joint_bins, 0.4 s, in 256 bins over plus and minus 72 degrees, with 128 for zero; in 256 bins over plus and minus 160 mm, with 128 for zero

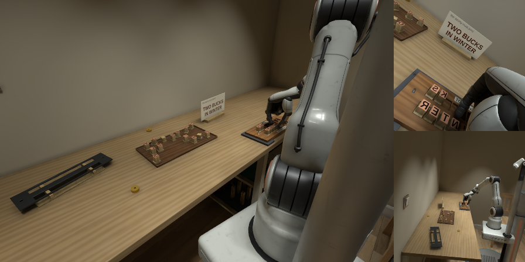R joints 64 20 101 29 66 -116, 430 -436 854, 3 1 -100, 99 14 4, 13, tips 21 43 177, 22 90 178, 9 64 100, -14 56 89, -30 54 81. Torso joints 376. Base. Camera -101 355 1264, 75 -48 -46, -54 -84 -2

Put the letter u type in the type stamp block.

119 106 149 134 109 154 47 128 122 128 127 134 128 128 127 129 127 128 131 128 128 129 128 128 128 128
